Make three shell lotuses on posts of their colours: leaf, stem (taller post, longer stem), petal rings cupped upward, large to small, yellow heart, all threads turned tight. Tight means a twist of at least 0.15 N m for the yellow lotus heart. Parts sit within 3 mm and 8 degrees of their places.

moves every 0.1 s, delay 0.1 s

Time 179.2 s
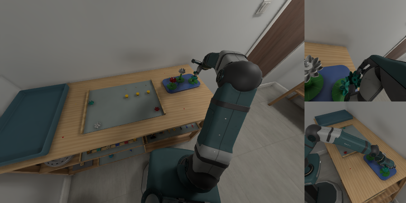C553 R587629417482598511554500584021t517522607i517570608m506545563e560547306

hold
R500501499
R500502499
R500504499
R500506500
R500506500
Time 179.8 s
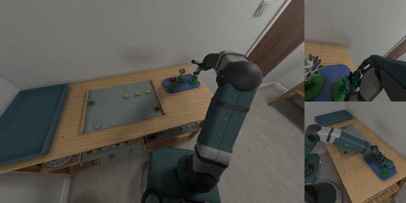C553 R587630417482598511554500584021t517522607i517570608m506545563e560547306

R500506500
R500506500
R500506500
R500506500
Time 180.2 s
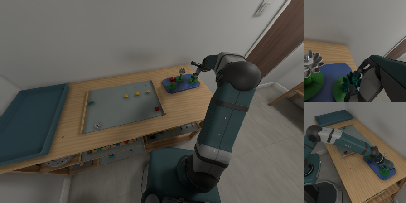C553 R587633417482598511554500584021t517522607i517570608m506545563e561548307

R500506500
R500506500
R500506500
R500506500
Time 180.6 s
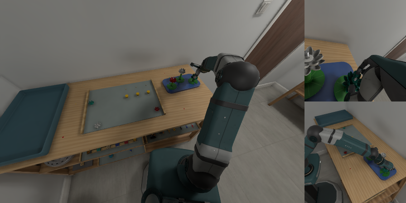C553 R587635417482598511554500584021t517522607i517570608m506545563e561549307

R500504500
hold
hold
R500500500i500495500
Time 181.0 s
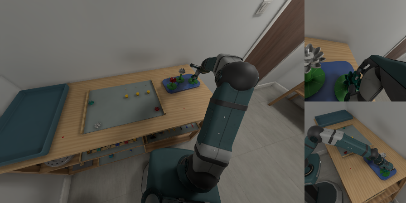C553 R587636417482598511554500584021t517522607i517570608m506545563e561549308

Rt502502505i499501508m500500501
Rt500492514i498516516m500499504
Rt496477517i497530514m500498507
Rt497470511i498531508m500499508
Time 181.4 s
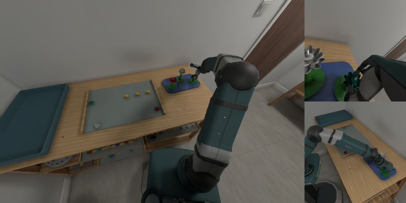C553 R588634417483598512554499584024t518520619i516575623m506543567e561548308

Rt498470504i500528502m500500507
Rt500485499m500501505
Ri501504499
Rt500497499m500500501
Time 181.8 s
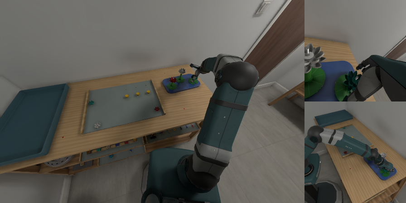C553 R587636417482598511554500584068t515490624i515603624m506544574e561549308

hold
hold
R500491500t500514501i500484501
R500482500t500517502i500482502
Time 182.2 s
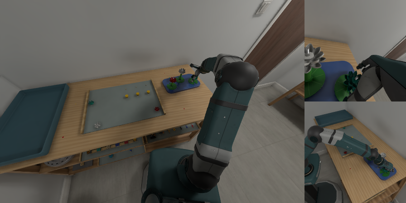C553 R587636417482598511554500584070t515489623i515604624m506543574e561549308

R499471499t500515501i500485501
R496465497500499500500t500512500i500488500
R488458493500498500500t500510500i500496500
R477456487500497500500t500505500i500496500
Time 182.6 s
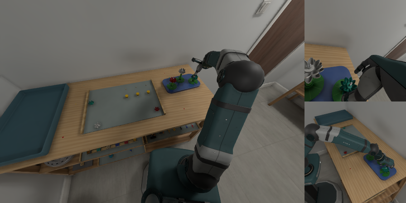C553 R586624416482598511553500585040t515508625i515583626m506543574e560546304

R463466478500495500500t500499500i500499500
R451480472500492500500t500502500i500495500m500500499
R445495469499491500500i500498500m499500500
R442503468499490500500i500497500m500500499
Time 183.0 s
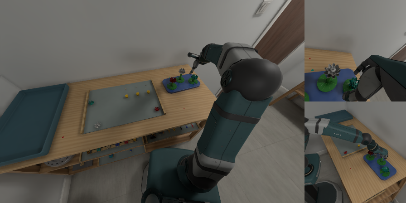C553 R570612407482598510546499589035t515512625i515580626m506543574e553538293

R442508468499490500500i500501500m500500501
R441509467500489500500
R440509468499488500500
R440509468499488500500
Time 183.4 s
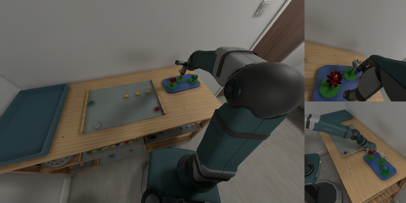C553 R548615393481598508532499595033t515514625i515580626m506543575e547532280

R439509468499487500500
R439509467500487500500
R439509467499486500500
R439509467499486500500
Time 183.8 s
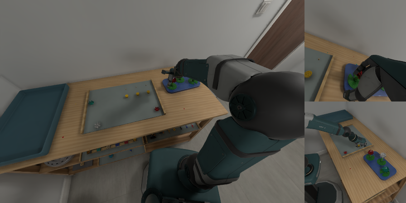C553 R525618380480598504514499599033t515514625i515580626m506543575e543530271

R439509467499485500500
R438509467500484500500
R438509467500484500500
R438509466499484501500
